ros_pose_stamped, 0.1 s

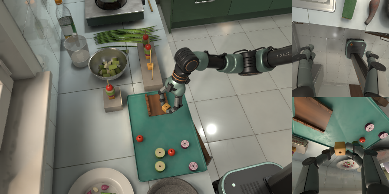R 552 -356 158, 33 18 -93, -50 87 0, 23, tips 0 -21 145, 12 20 146, -12 19 146. L 411 362 278, 0 0 -100, 0 -100 0, 126, tips 0 75 145, 12 -74 147, -12 -74 147. Base. Camera 734 153 1014, -10 -56 -82, -97 23 -3
right_pose: {position: {x: 0.5518, y: -0.3558, z: 0.1577}, orientation: {x: -0.254, y: 0.948, z: 0.047, w: 0.185}}
right_gripper: {position: 0.0234}
right_thumb: {thumb_x: 0.0000, thumb_y: -0.0210, thumb_z: 0.1448}
right_index: {index_x: 0.0115, index_y: 0.0196, index_z: 0.1464}
right_middle: {middle_x: -0.0115, middle_y: 0.0194, middle_z: 0.1464}
left_pose: {position: {x: 0.4111, y: 0.3616, z: 0.2780}, orientation: {x: 1.000, y: 0.000, z: -0.001, w: 0.000}}
left_gripper: {position: 0.1261}
left_thumb: {thumb_x: 0.0000, thumb_y: 0.0751, thumb_z: 0.1454}
left_index: {index_x: 0.0115, index_y: -0.0741, index_z: 0.1465}
left_middle: {middle_x: -0.0115, middle_y: -0.0741, middle_z: 0.1465}
base: {forward: 0.0000, left: 0.0000, turn_left: 0.000}

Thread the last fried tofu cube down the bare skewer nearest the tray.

right_pose: {position: {x: 0.5511, y: -0.4060, z: 0.1786}, orientation: {x: -0.191, y: 0.963, z: 0.035, w: 0.188}}
right_gripper: {position: 0.0088}
right_thumb: {thumb_x: 0.0000, thumb_y: -0.0173, thumb_z: 0.1437}
right_index: {index_x: 0.0115, index_y: 0.0168, index_z: 0.1456}
right_middle: {middle_x: -0.0115, middle_y: 0.0165, middle_z: 0.1455}
left_pose: {position: {x: 0.4112, y: 0.3617, z: 0.2779}, orientation: {x: 1.000, y: 0.000, z: -0.001, w: 0.000}}
base: {forward: 0.0000, left: 0.0001, turn_left: 0.000}
